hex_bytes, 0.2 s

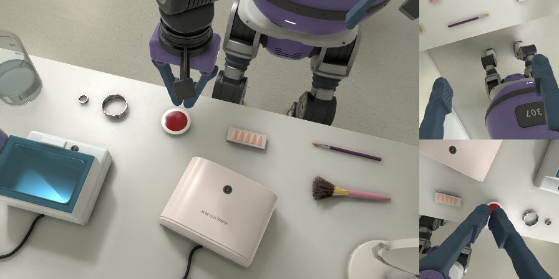R -20 503 304, -3 99 -13, -97 0 24, 1. L 296 439 398, 0 100 0, -97 0 24, 100. Camera 783, 4 91 41, 100 -4 0

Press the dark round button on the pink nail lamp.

90A6539627FD902801FEF8007FF800800800800000
